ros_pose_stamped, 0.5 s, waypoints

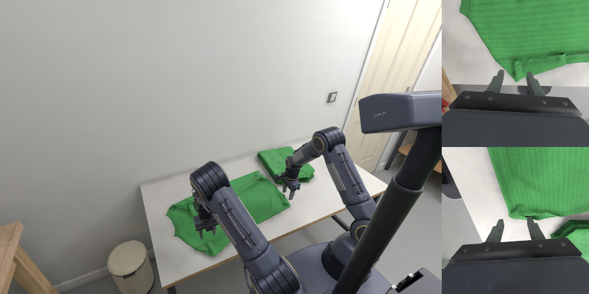R 506 -239 94, 0 0 -100, 100 -6 0, 50. L 449 263 99, 0 0 -100, -7 -100 0, 49. Base. Camera -183 475 1016, 76 -34 -55, -41 -91 -1
right_pose: {position: {x: 0.5055, y: -0.2395, z: 0.0945}, orientation: {x: 0.728, y: 0.685, z: -0.002, w: 0.001}}
right_gripper: {position: 0.0504}
left_pose: {position: {x: 0.4492, y: 0.2633, z: 0.0992}, orientation: {x: -0.999, y: 0.036, z: 0.001, w: 0.001}}
left_gripper: {position: 0.0494}
base: {forward: 0.0000, left: 0.0000, turn_left: 0.000}

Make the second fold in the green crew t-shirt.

right_pose: {position: {x: 0.5079, y: -0.2418, z: 0.0680}, orientation: {x: 0.696, y: 0.718, z: 0.002, w: 0.000}}
right_gripper: {position: 0.0534}
left_pose: {position: {x: 0.4458, y: 0.2610, z: 0.0675}, orientation: {x: -1.000, y: -0.022, z: -0.002, w: 0.001}}
base: {forward: -0.0001, left: 0.0000, turn_left: 0.000}
